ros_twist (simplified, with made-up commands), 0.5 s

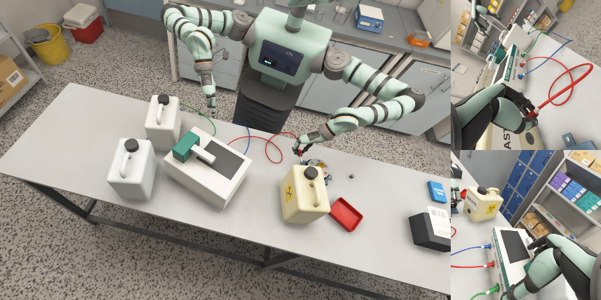R 533 -120 254, -3 17 -98, 86 51 6, 60, tips 12 -10 103, 13 89 104, 5 36 63. L 458 242 122, 14 9 -99, -50 86 1, 10, tips 13 -27 105, 21 -49 106, 5 -50 105. Base. Camera 1042 106 853, -51 -15 -85, -43 89 11

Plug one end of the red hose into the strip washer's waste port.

right_twist: {linear: {x: 0.053, y: -0.066, z: 0.014}, angular: {x: 0.10, y: 0.17, z: -0.50}}
right_gripper: {position: 0.060}
right_thumb: {thumb_x: 0.000, thumb_y: 0.000, thumb_z: 0.000}
right_index: {index_x: 0.000, index_y: 0.000, index_z: 0.000}
right_middle: {middle_x: 0.000, middle_y: 0.000, middle_z: 0.000}
left_twist: {linear: {x: 0.002, y: -0.001, z: -0.025}, angular: {x: -0.02, y: -0.01, z: -0.08}}
left_gripper: {position: 0.000}
left_thumb: {thumb_x: 0.000, thumb_y: 0.000, thumb_z: 0.000}
left_index: {index_x: 0.000, index_y: 0.000, index_z: 0.000}
left_middle: {middle_x: 0.000, middle_y: 0.000, middle_z: 0.000}
cmd_vel: {linear: {x: 0.000, y: 0.000}, angular: {z: 0.000}}
